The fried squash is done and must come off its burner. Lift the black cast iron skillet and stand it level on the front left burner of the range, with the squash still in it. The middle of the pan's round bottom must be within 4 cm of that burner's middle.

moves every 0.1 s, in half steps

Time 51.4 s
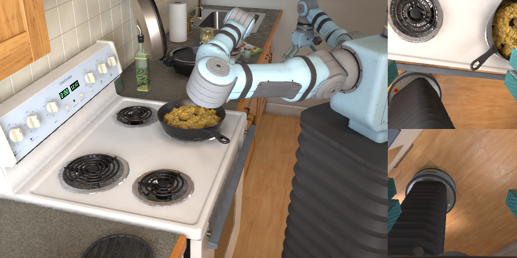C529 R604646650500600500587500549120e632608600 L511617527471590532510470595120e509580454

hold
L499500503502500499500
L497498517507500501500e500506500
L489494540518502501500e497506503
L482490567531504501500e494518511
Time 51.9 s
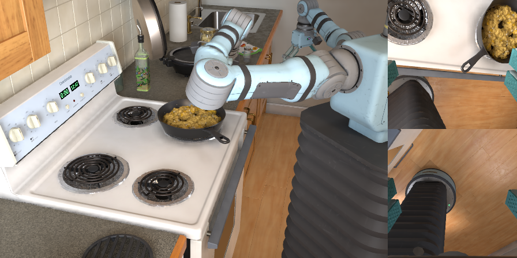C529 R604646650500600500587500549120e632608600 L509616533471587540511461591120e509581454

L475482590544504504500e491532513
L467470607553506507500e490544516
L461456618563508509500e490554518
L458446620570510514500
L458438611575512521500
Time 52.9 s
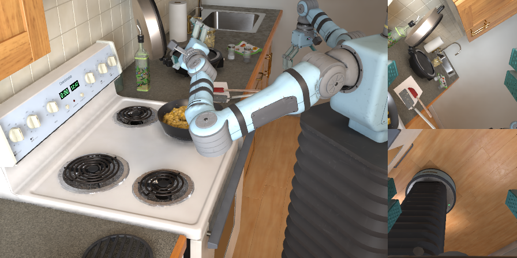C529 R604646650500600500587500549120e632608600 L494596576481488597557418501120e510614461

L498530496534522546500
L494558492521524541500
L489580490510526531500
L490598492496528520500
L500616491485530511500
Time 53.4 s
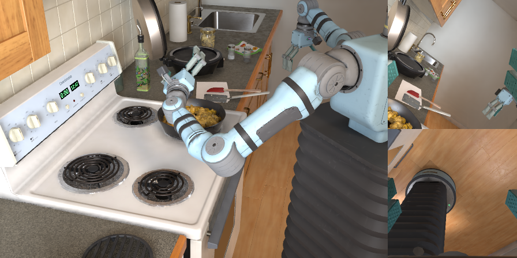C529 R604646650500600500587500549120e632608600 L492616573511474596576440475120e518632467

L514630487476532504500
L528634483471534498500
L537628479468534492500
L542612477469530490500
L541594475471528489500
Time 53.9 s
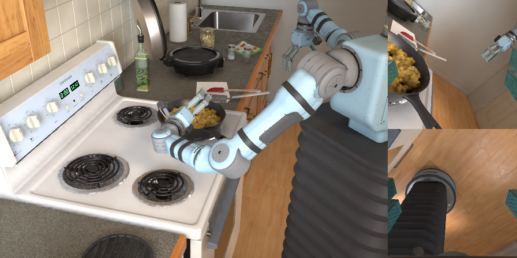C529 R604646650500600500587500549120e632608600 L501649568538495592564430469120e523640476

L536572477476524491500
L528550483481518493500
L516526491487510495500
L505508496
hold
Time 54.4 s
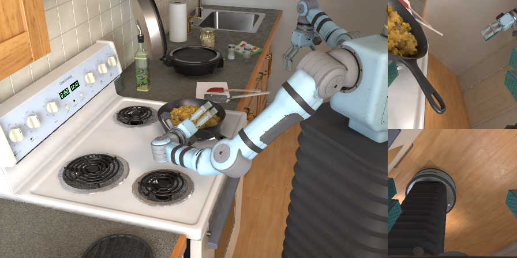C529 R604646650500600500587500549120e632608600 L506659565548502588557423471120e524642479

hold
hold
hold
R502504499e500506500 L500504500e500506500
R502516499e500518500 L500518500e500518500
R500534500e500534500 L500534500e501534502
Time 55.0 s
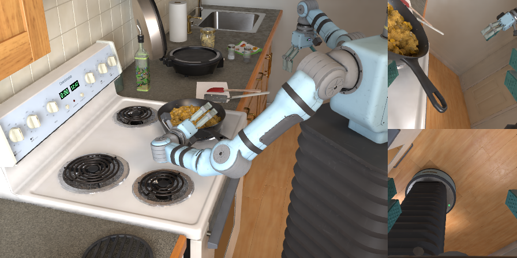C529 R604648650500600500587500549120e632609600 L506660565548503588557423471120e524643479

R500546500e500544500 L500544500e501544502
R500546500e500546500 L500546500e501546502
R500536500e500538500 L500536500e499540498
R500524500e499528503 L500524500e498532496
hold
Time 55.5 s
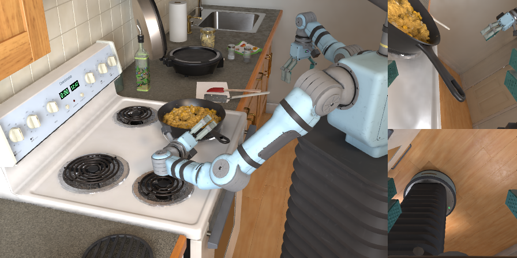C529 R604659650500600500587500549120e632620600 L506671565548503588557423471120e524654479

hold
hold
hold
hold
L510508508500506500465
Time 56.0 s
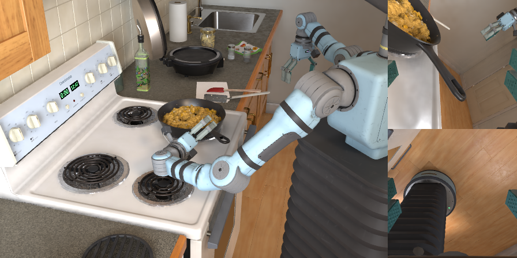C529 R604659650500600500587500549120e632620600 L506671565548503588557423471120e524654479

L519518518500512500500
L528530529500516500500
L535538535500520500500
L542538540498520501500
L544530544496518502500
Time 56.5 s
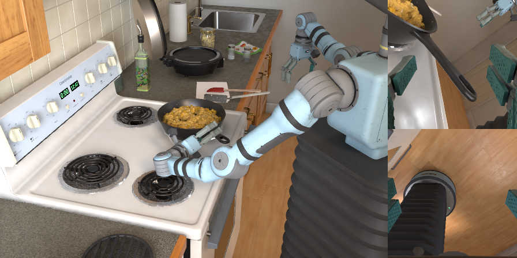C529 R604659650500600500587500549120e632620600 L514679573561501579551423462085e525655497

L541518543497512503500
L536508541
L527504532
L521502521
L509500511
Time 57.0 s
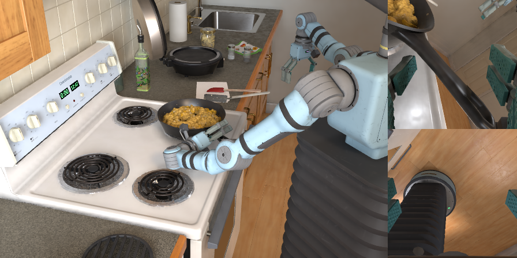C529 R604659650500600500587500549120e632620600 L523682582565503576550424459085e529656505

hold
hold
L500500500
L500500500503500501480
L499502498509500509500
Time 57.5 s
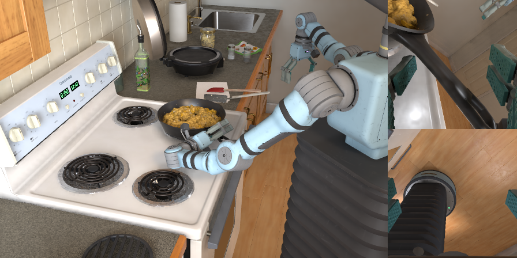C529 R604659650500600500587500549120e632620600 L523682583565503576550424459085e529656505

L497502499515500518500
L496502500519502522500
L496502500519502522500
L496502500516502517500
L497502499513500514500
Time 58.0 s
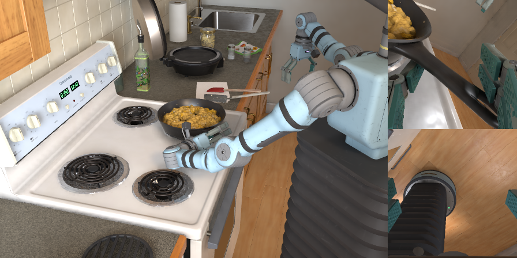C529 R604659650500600500587500549120e632620600 L522682583566502575562441448066e528654508

L497502499514500511500
L497496499516500510500
L497490499519498509500
L498482501522498510500
L498472501522498510500
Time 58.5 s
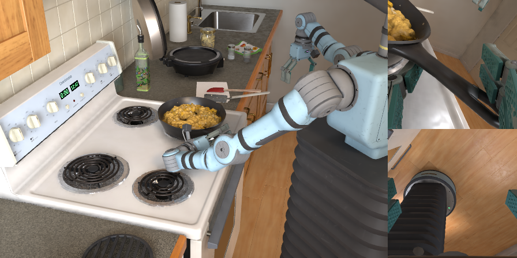C529 R604659651500600500587500549120e632620600 L522683582566499575563446444069e527654509

L500464500524498509500
L503454497
L506448495525500513500
L512452492527500512493
L515448493
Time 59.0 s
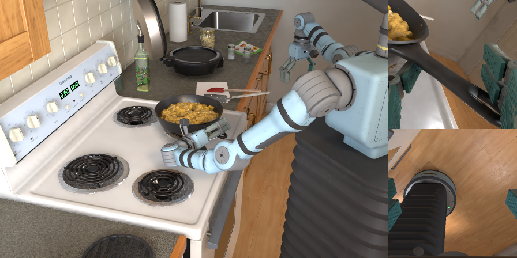C529 R603659651500600500587500549120e632620601 L520677583565498576562443446071e528656503

L513460494
hold
hold
hold
hold
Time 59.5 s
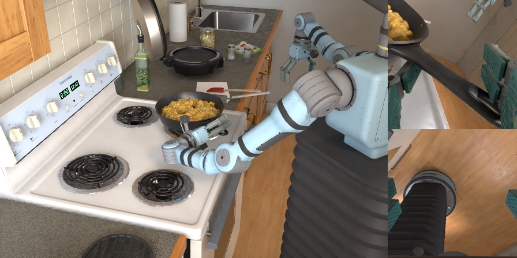C529 R604659651500600500587500549120e632620600 L521674583565497576561443446071e528657502

hold
hold
L509482491
L508482488
L507482477526498514500
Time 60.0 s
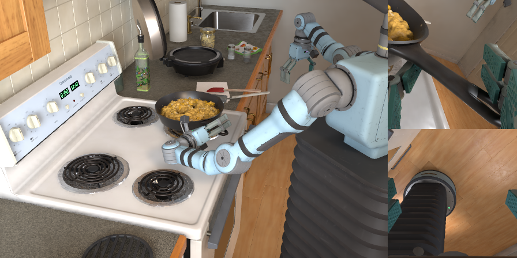C529 R604659651500600500587500549120e632620600 L521674582565497576562444445071e528657501

L508484468526496514500
L508484459524498513500
L509482452524500513500
L510482445524500515500
L508482439524498515500
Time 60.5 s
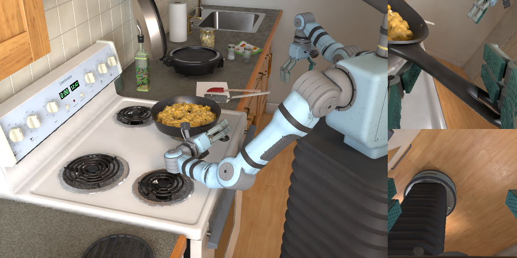C529 R603659651500600500587500549120e632620600 L520674572558497581566444450071e530660485

L506484431523498516500
L506484427522500514500
L505484423523500516500
L503486420521498517500
L503486420521498517500
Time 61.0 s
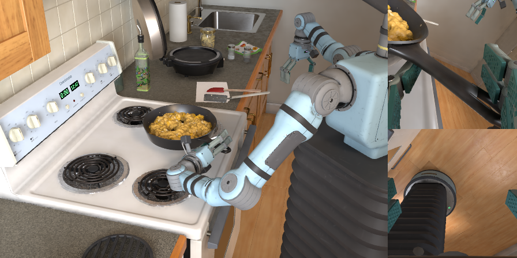C529 R603659651500600500587500549120e632620601 L519674555551496586571445456072e530654462

L504486417520498515500
L505486419518498516500
L506486421518498516500
L504484421518498516500
L505484423519500518500
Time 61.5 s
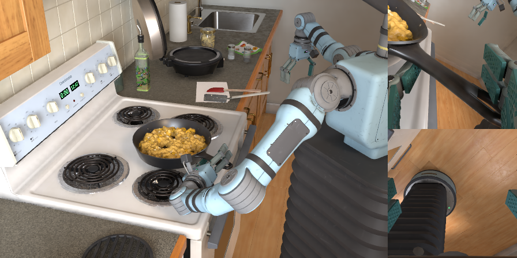C529 R603659651500600500587500549120e632620601 L517675530540497592575444465072e528639444

L505484428517500519500
L505482430517500519500
L506482436517500519500
L504482441518502520500
L505486447518502520500
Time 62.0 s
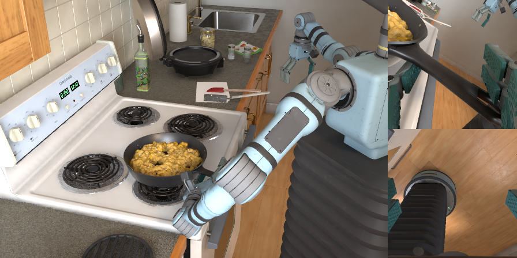C529 R603659650500600500587500549120e632620601 L515675512532498595577443472072e526627437

L506490455518502520500
L506496464518500520500
L506500469517500523500
L505504478517498523500
L505506487
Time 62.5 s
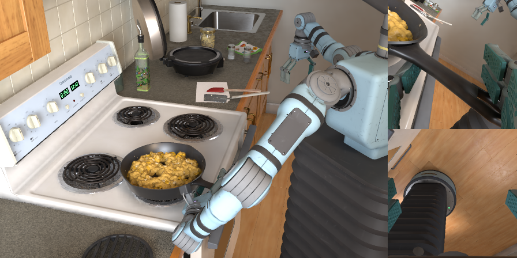C529 R603659650500600500587500549120e632620600 L514678502530497595577442474072e530630436

L506506495516500521500
L508504499514500522500
L507502501513498523500
L506500499510498517500
L504498500508500512500
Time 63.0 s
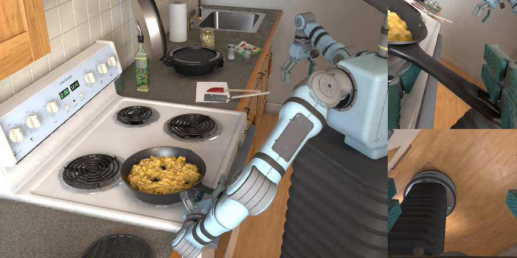C529 R604659650500600500587500549120e632620600 L515682501531497595578444473073e532635437

L504500498502500510500
L504502498500500509500
L504502500496500506500
L504502500495502504500
L502502499495502504500
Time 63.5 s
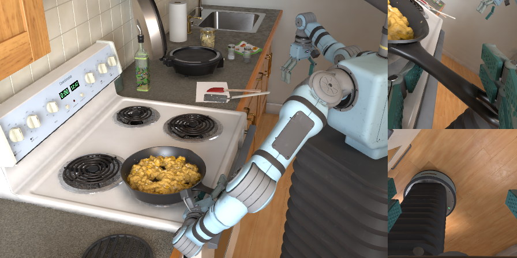C529 R604659650500600500587500549120e632620600 L515682502531502595578442476067e531632436

L502502499497502503500
hold
hold
L501506497499500492518
L503504497493498479500
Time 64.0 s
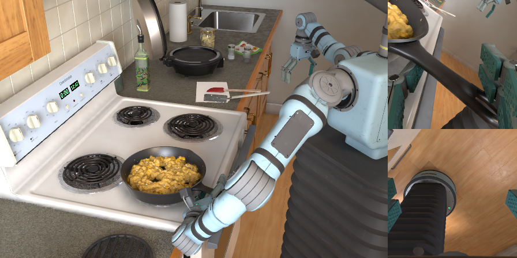C529 R604659650500600500587500549120e632620600 L515682502532503595576439477065e530632436

L503500497490498474500
L501496493492500473500
L498496486494500481500
L496496476497500488500
L490498463
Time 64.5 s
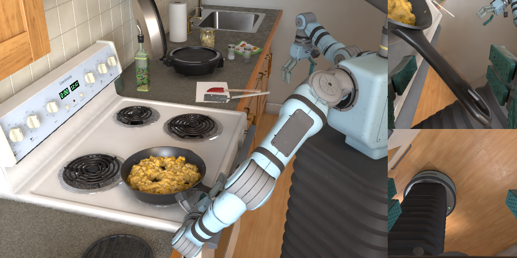C529 R604659650500600500587500549120e632620600 L515681498531503595562424482084e530630435

L483498448
L479492435
L479484428
L479476435
L482470445
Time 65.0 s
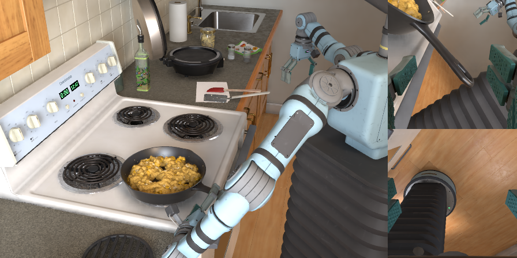C529 R604659650500600500587500549120e632620600 L509678481531503595562423482084e530631436

L487472462
L493478475
L497486488
hold
hold
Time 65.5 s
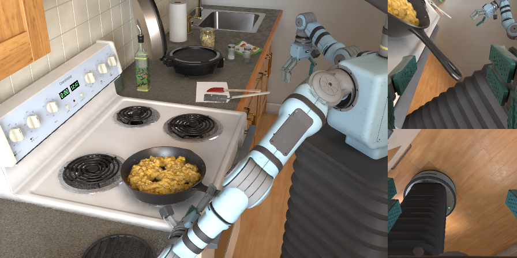C529 R604659650500600500587500549120e632620600 L507673475531503595562423482084e529630436

hold
hold
hold
hold
hold
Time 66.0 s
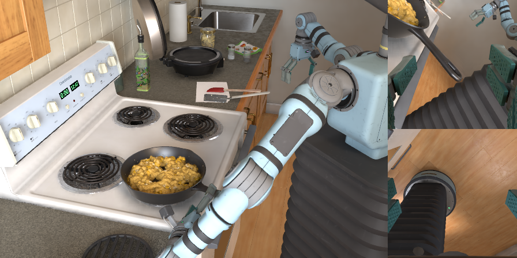C529 R604659650500600500587500549120e632620600 L507673475531502595561423481084e529630436

hold
hold
hold
hold
hold
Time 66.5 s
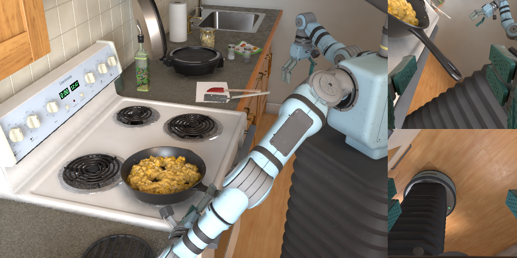C529 R604659650500600500587500549120e632620600 L507673475531502595561423481084e529630436

done
